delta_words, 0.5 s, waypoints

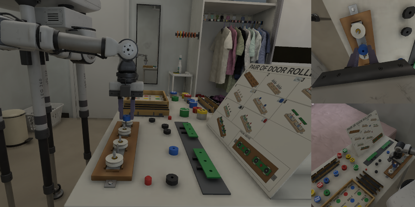R -93 207 612, 0 100 -1, 100 0 3, 26. Base. Camera 274, 1 25 97, 100 -4 0

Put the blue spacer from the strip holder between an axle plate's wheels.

R left 4 down 10 away 4 tipaway 0 close 26 B500500500
